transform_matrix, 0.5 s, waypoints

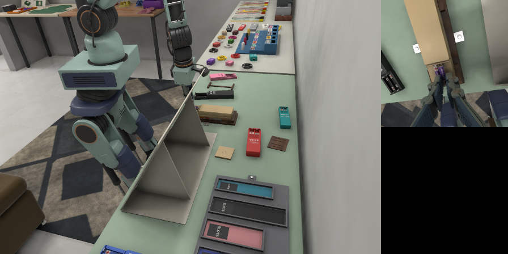R 333 -18 64, 3 19 -98, -17 -97 -19, 8. Base. Camera 472 -951 588, -13 82 -56, 99 11 -6
matrix: 0.985 -0.167 0.032 0.333 -0.170 -0.967 0.190 -0.018 -0.001 -0.192 -0.981 0.064; gripper: 0.008
base: 0.000 0.000 0.000

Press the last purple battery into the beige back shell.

matrix: 0.985 -0.168 0.033 0.333 -0.171 -0.967 0.190 -0.018 0.000 -0.193 -0.981 0.058; gripper: 0.006
